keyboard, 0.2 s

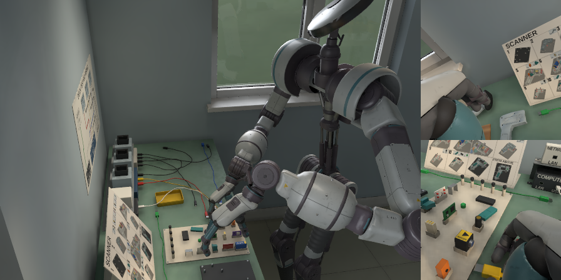R 67 1191 1399, 15 91 -39, -96 4 -27, 13, tips 24 35 133, 26 82 135, 9 55 93. L 54 859 911, 0 100 0, 89 0 46, 119, tips 21 14 152, 30 -130 154, 6 -130 154. Base. Camera 1911, 0 49 87, 100 -1 0

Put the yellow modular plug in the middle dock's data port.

R> f1 x5 thumb 1 4 0 index 1 -5 0
